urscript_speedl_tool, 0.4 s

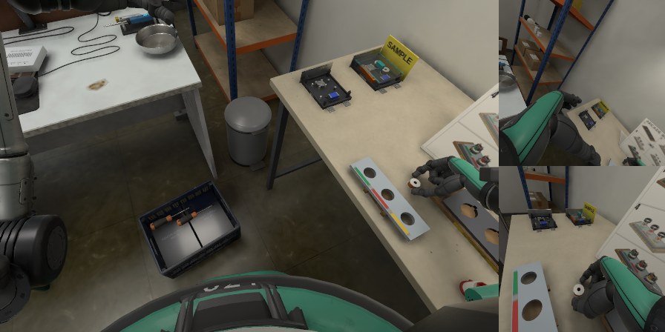R 400 505 255, -43 89 17, 36 0 93, 19, tips 14 23 124, 15 70 125, 6 44 74, -10 40 66, -21 39 59. L -108 185 400, 93 36 -7, -5 -7 -100, 96, tips 15 12 123, 21 -106 124, 4 -106 125, -13 -107 122, -28 -104 102. Base. Camera 522, 1 86 51, 100 -1 0

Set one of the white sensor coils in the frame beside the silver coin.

speedl(in_tool([0.000, 0.000, 0.000, 0.00, 0.00, 0.00]), a=5) # right
rq_move(229) # right
set_thumb([0.000, 0.017, 0.000]) # right
set_index([0.002, -0.016, 0.000]) # right
set_middle([0.000, 0.000, 0.000]) # right
set_ring([0.000, 0.000, 0.000]) # right
set_little([0.000, 0.000, 0.000]) # right
speedl(in_tool([0.000, 0.000, 0.000, 0.00, 0.00, 0.00]), a=5) # left
rq_move(0) # left
set_thumb([0.000, 0.000, 0.000]) # left
set_index([0.000, 0.000, 0.000]) # left
set_middle([0.000, 0.000, 0.000]) # left
set_ring([0.000, 0.000, 0.000]) # left
set_little([0.000, 0.000, 0.000]) # left
set_base([0.000, 0.000, 0.000])
